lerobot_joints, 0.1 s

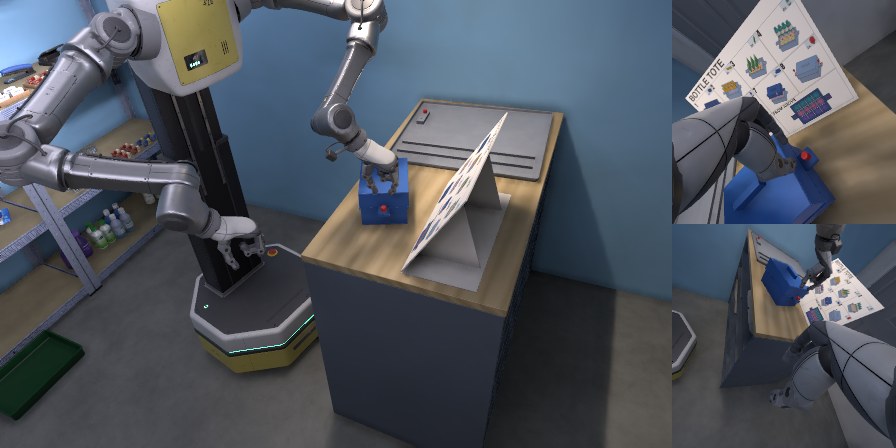R joints 35 72 -55 109 94 -43 -39, 550 -327 957, 0 0 -100, 34 94 0, 31, tips 13 18 134, 16 83 135, 7 47 80, -11 44 71. L joints 80 28 -108 95 47 -77 122, 665 63 957, -6 11 -99, -92 -39 1, 13, tips 15 -30 134, 16 -72 135, 7 -46 79, -11 -44 71. Torso joints 885. Base. Camera 1301 -788 1700, -55 56 -62, 77 63 -11
{"right_j1.pos": 34.8, "right_j2.pos": 71.7, "right_j3.pos": -54.6, "right_j4.pos": 108.6, "right_j5.pos": 94.0, "right_j6.pos": -43.4, "right_j7.pos": -39.3, "right_grip.pos": 30, "right_thumb_x.pos": 13.2, "right_thumb_y.pos": 18.0, "right_thumb_z.pos": 134.1, "right_index_x.pos": 16.4, "right_index_y.pos": 83.4, "right_index_z.pos": 135.0, "right_middle_x.pos": 6.9, "right_middle_y.pos": 47.1, "right_middle_z.pos": 79.9, "right_ring_x.pos": -10.8, "right_ring_y.pos": 43.5, "right_ring_z.pos": 71.0, "left_j1.pos": 80.5, "left_j2.pos": 28.0, "left_j3.pos": -107.9, "left_j4.pos": 95.0, "left_j5.pos": 46.6, "left_j6.pos": -77.0, "left_j7.pos": 122.0, "left_grip.pos": 12, "left_thumb_x.pos": 15.2, "left_thumb_y.pos": -29.9, "left_thumb_z.pos": 133.9, "left_index_x.pos": 16.4, "left_index_y.pos": -71.7, "left_index_z.pos": 135.2, "left_middle_x.pos": 7.0, "left_middle_y.pos": -46.0, "left_middle_z.pos": 78.5, "left_ring_x.pos": -10.6, "left_ring_y.pos": -43.7, "left_ring_z.pos": 71.0, "t1.pos": 885.4, "forward.pos": 0.0, "left.pos": 0.0, "turn_left.pos": 0.0}

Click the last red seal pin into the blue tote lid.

{"right_j1.pos": 35.0, "right_j2.pos": 72.2, "right_j3.pos": -54.4, "right_j4.pos": 109.2, "right_j5.pos": 94.1, "right_j6.pos": -43.7, "right_j7.pos": -38.8, "right_grip.pos": 30, "right_thumb_x.pos": 13.0, "right_thumb_y.pos": 17.9, "right_thumb_z.pos": 134.1, "right_index_x.pos": 16.5, "right_index_y.pos": 83.4, "right_index_z.pos": 135.0, "right_middle_x.pos": 6.9, "right_middle_y.pos": 47.2, "right_middle_z.pos": 79.6, "right_ring_x.pos": -10.8, "right_ring_y.pos": 43.9, "right_ring_z.pos": 70.8, "left_j1.pos": 82.8, "left_j2.pos": 34.4, "left_j3.pos": -107.1, "left_j4.pos": 103.4, "left_j5.pos": 48.3, "left_j6.pos": -80.1, "left_j7.pos": 125.2, "left_grip.pos": 12, "left_thumb_x.pos": 15.0, "left_thumb_y.pos": -30.2, "left_thumb_z.pos": 134.0, "left_index_x.pos": 16.4, "left_index_y.pos": -71.8, "left_index_z.pos": 135.6, "left_middle_x.pos": 6.9, "left_middle_y.pos": -46.2, "left_middle_z.pos": 79.3, "left_ring_x.pos": -10.7, "left_ring_y.pos": -44.0, "left_ring_z.pos": 70.3, "t1.pos": 879.8, "forward.pos": -0.2, "left.pos": -0.1, "turn_left.pos": 0.0}
